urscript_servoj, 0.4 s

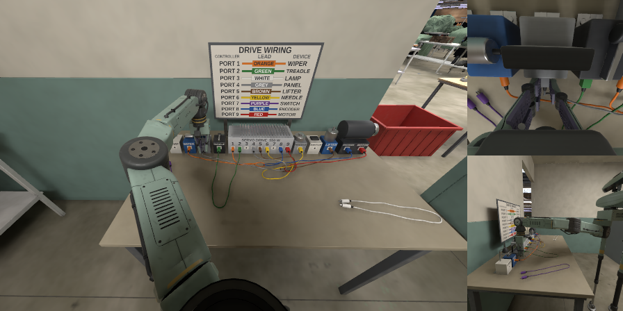R joints -40 101 97 54 -103 -91 -14, 880 148 55, 0 0 -100, 1 -100 0, 15. Torso joints 602. Base. Head 0 40. Camera 241 0 542, 77 0 -64, 0 -100 0
servoj([-0.6917, 1.7652, 1.6933, 0.9381, -1.7982, -1.5849, -0.2498])
rq_move(224)
set_torso([0.602])
set_base([0.000, 0.000, 0.0000])
set_head([0.0004, 0.6966])

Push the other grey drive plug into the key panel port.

servoj([-0.7032, 1.7675, 1.6901, 0.9584, -1.7995, -1.5850, -0.2569])
rq_move(255)
set_base([0.000, 0.000, 0.0003])
